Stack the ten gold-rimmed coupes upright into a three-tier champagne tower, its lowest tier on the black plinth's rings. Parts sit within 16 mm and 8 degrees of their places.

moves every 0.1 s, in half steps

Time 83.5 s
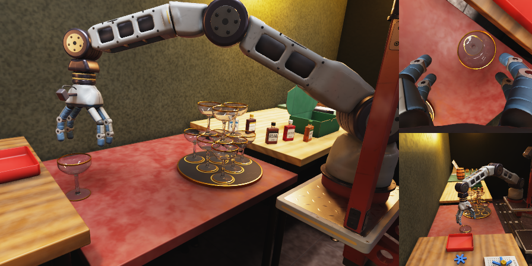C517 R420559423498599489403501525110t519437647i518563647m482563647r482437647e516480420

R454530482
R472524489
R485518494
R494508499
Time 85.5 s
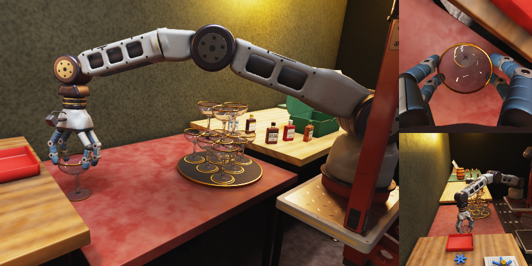C517 R415574421497599488404500526077t518452647i518545646m482544646r482453647e509495419

Rt500512499i500477497r500524497
Rt500512500i500479498
Rm500480498
hold
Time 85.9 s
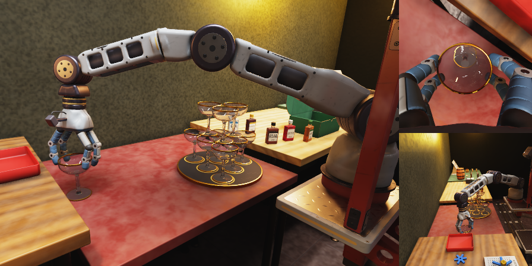C517 R415574421497599488404500526075t518453647i518544646m482543646r482453647e509495419

hold
R501492502
R501480502
R505460504
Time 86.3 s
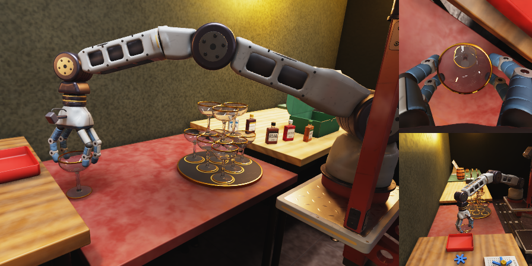C517 R415571421497599488404500526075t518453647i518544647m482543646r482453647e509494419

R512442506
R525424514
R537414520
R550414527
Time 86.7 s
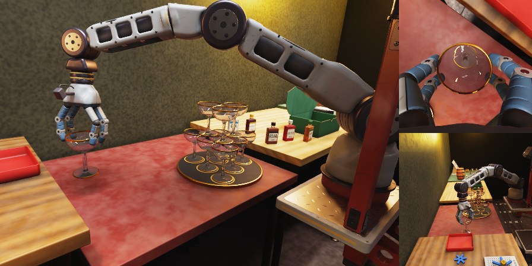C517 R421555425497599488404500526075t518453647i518544647m482543646r482453647e515482420

R561420532
R568424537
R572430539
R576436541
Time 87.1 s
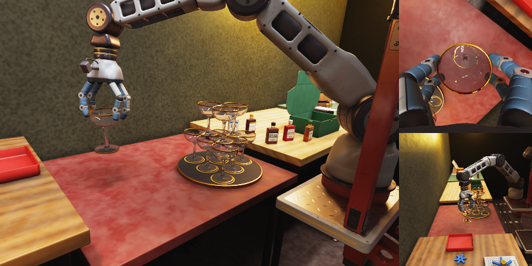C517 R436539433496599488404500526075t518453647i518544647m482543646r482453647e528463423

R580440543
R582444543
R582448543
R584450545
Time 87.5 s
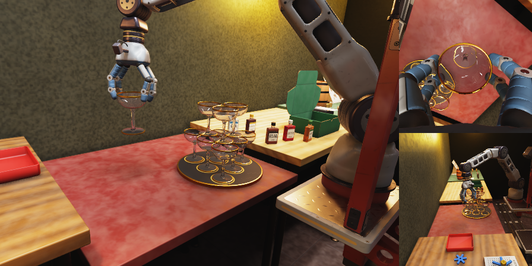C517 R454528442496599488404499526075t518453647i518544647m482543646r482453647e543448425

R585452546
R586454545
R586458545
R588460547
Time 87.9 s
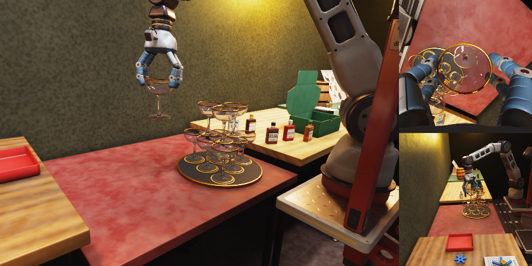C517 R473518452496599488404500526075t518453647i518544647m482543646r482453647e559438426

R588460547
R588460547
R588462547
R589464548
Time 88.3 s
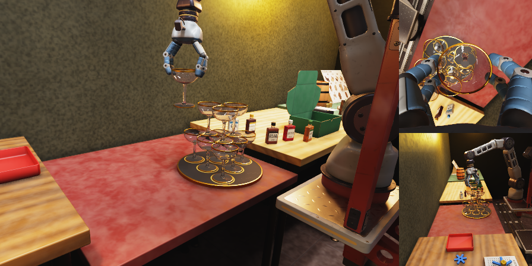C517 R492510462496599488404500526075t518453647i518544647m482543646r482453647e574431426

R590468547
R590472547
R590476547
R585486546
